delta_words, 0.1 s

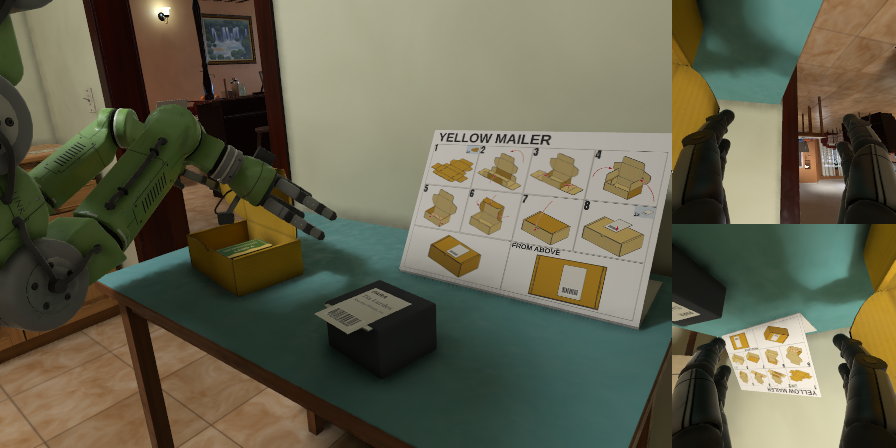R -61 222 796, 75 61 24, -31 0 95, 122, tips 18 -74 147, 18 64 150, -18 74 146, -18 -74 147. L -351 221 1170, 41 61 67, -85 0 53, 123, tips 18 74 147, 18 -65 150, -18 -74 147, -18 74 147. Base. Camera 388, -2 29 96, 100 8 0

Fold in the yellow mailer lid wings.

R left 21 away 3 tipaway 0 open 4t500500500i500517494m500500500 L left 1 down 1 near 21 tipaway 0 open 3t500500500i500485494m500500500r500500500 B500500500
